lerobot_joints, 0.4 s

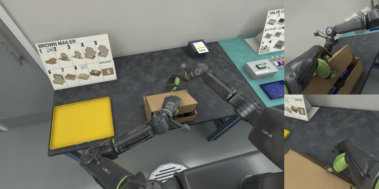R joints 50 20 -44 69 66 -66 37, 579 -47 60, -34 59 -73, 94 13 -33, 33, tips 15 14 124, 15 80 125, 6 44 74, -10 40 66, -21 40 60. L joints 43 38 -68 130 13 -52 59, 409 -29 143, 25 -44 -86, -75 48 -46, 35, tips 16 -11 124, 15 -80 125, 6 -44 75, -10 -41 66, -21 -39 59. Torso joints 463. Base. Camera 76 234 848, 53 -12 -84, -23 -97 -1
{"right_j1.pos": 50.0, "right_j2.pos": 20.5, "right_j3.pos": -43.7, "right_j4.pos": 68.9, "right_j5.pos": 66.4, "right_j6.pos": -66.5, "right_j7.pos": 37.1, "right_grip.pos": 34, "right_thumb_x.pos": 15.2, "right_thumb_y.pos": 14.1, "right_thumb_z.pos": 124.3, "right_index_x.pos": 15.0, "right_index_y.pos": 80.5, "right_index_z.pos": 125.4, "right_middle_x.pos": 6.3, "right_middle_y.pos": 43.7, "right_middle_z.pos": 74.2, "right_ring_x.pos": -9.7, "right_ring_y.pos": 40.0, "right_ring_z.pos": 65.9, "right_little_x.pos": -21.1, "right_little_y.pos": 39.5, "right_little_z.pos": 59.6, "left_j1.pos": 43.4, "left_j2.pos": 37.6, "left_j3.pos": -67.8, "left_j4.pos": 130.2, "left_j5.pos": 13.3, "left_j6.pos": -52.5, "left_j7.pos": 59.4, "left_grip.pos": 37, "left_thumb_x.pos": 16.0, "left_thumb_y.pos": -11.4, "left_thumb_z.pos": 123.9, "left_index_x.pos": 14.9, "left_index_y.pos": -79.8, "left_index_z.pos": 125.3, "left_middle_x.pos": 5.6, "left_middle_y.pos": -43.7, "left_middle_z.pos": 74.5, "left_ring_x.pos": -9.9, "left_ring_y.pos": -40.5, "left_ring_z.pos": 65.7, "left_little_x.pos": -21.3, "left_little_y.pos": -38.7, "left_little_z.pos": 59.2, "t1.pos": 463.2, "forward.pos": 0.0, "left.pos": 0.0, "turn_left.pos": 0.0}

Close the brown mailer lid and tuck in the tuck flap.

{"right_j1.pos": 49.8, "right_j2.pos": 20.6, "right_j3.pos": -43.7, "right_j4.pos": 69.2, "right_j5.pos": 66.3, "right_j6.pos": -66.4, "right_j7.pos": 37.3, "right_grip.pos": 42, "right_thumb_x.pos": 14.2, "right_thumb_y.pos": 7.0, "right_thumb_z.pos": 124.3, "right_index_x.pos": 15.0, "right_index_y.pos": 80.5, "right_index_z.pos": 125.3, "right_middle_x.pos": 6.3, "right_middle_y.pos": 43.8, "right_middle_z.pos": 73.6, "right_ring_x.pos": -9.8, "right_ring_y.pos": 40.6, "right_ring_z.pos": 64.9, "right_little_x.pos": -21.8, "right_little_y.pos": 39.6, "right_little_z.pos": 59.1, "left_j1.pos": 36.3, "left_j2.pos": 38.9, "left_j3.pos": -67.2, "left_j4.pos": 130.5, "left_j5.pos": 3.0, "left_j6.pos": -46.6, "left_j7.pos": 60.8, "left_grip.pos": 22, "left_thumb_x.pos": 12.2, "left_thumb_y.pos": -17.6, "left_thumb_z.pos": 124.2, "left_index_x.pos": 14.9, "left_index_y.pos": -79.9, "left_index_z.pos": 125.3, "left_middle_x.pos": 5.7, "left_middle_y.pos": -43.0, "left_middle_z.pos": 74.9, "left_ring_x.pos": -9.9, "left_ring_y.pos": -40.5, "left_ring_z.pos": 64.8, "left_little_x.pos": -21.1, "left_little_y.pos": -38.6, "left_little_z.pos": 59.2, "t1.pos": 463.2, "forward.pos": 0.1, "left.pos": 0.0, "turn_left.pos": 0.0}
